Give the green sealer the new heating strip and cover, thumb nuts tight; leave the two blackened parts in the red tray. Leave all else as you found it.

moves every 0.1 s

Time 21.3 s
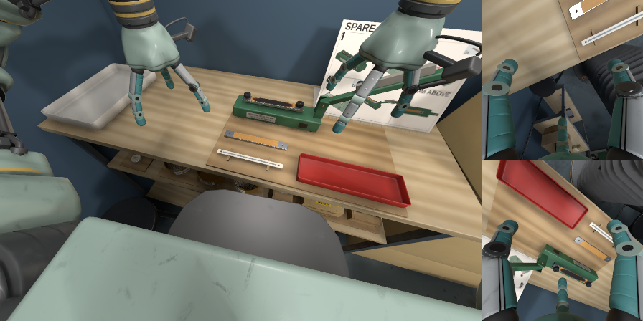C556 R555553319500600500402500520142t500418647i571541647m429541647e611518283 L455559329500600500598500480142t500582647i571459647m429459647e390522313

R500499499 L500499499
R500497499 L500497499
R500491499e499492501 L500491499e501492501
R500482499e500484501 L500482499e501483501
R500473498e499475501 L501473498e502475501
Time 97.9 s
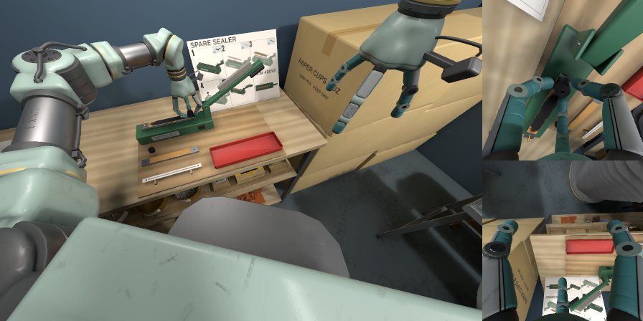C556 R555554319500600500402500520142t500418647i571541647m429541647e611517282 L441611385500600500595500470033t500525646i521488647m479488646e403544326

L501498498500571500500
L500498498500571500500
L500498498500568500500
L500499498500562500500
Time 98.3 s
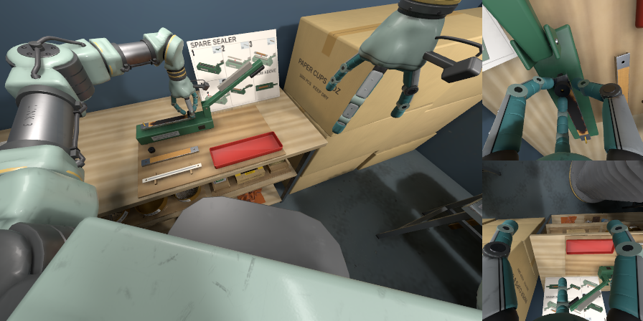C556 R555554319500600500402500520142t500418647i571541647m429541647e611517282 L441611385500600500540500409033t500525646i521488647m479488646e404541326

L501498499500544500500
L500498499500526500500
L500498499500511500500
hold
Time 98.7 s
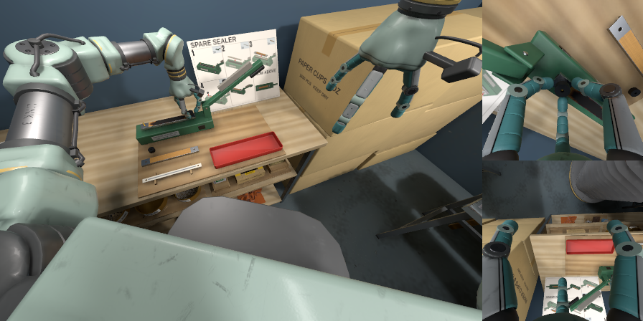C556 R555554319500600500402500520142t500418647i571541647m429541647e611517282 L441611386500600500500500400033t500525646i521488647m479488646e404540326

L500499498500501500500
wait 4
L501499498
hold
hold
hold
Lt500495500i496503500m504503500
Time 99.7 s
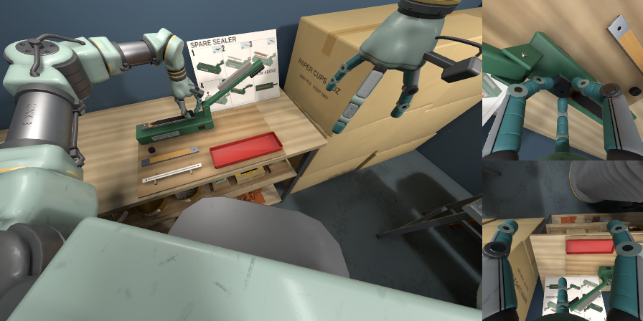C556 R555554319500600500402500520142t500418647i571541647m429541647e611517282 L441612385500600500499500400033t500525646i521488647m479488646e404540326

hold
L501498499t500495500i496503500m504502500
Lt500495500i495503500m504502500
Lt500495500i498501500m504502500
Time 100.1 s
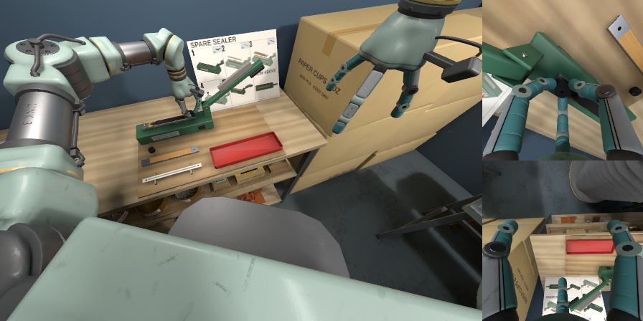C556 R555554319500600500402500520142t500418647i571541647m429541647e611517282 L441611385500600500499500400023t500519647i517490647m482490647e404540326

Lt500497499i495503498m505503498
Lt500488494i484509491m516509491
Lt500480488i474515482m526515482
Lt500478487i471516480m528516480
L501498499501495500500
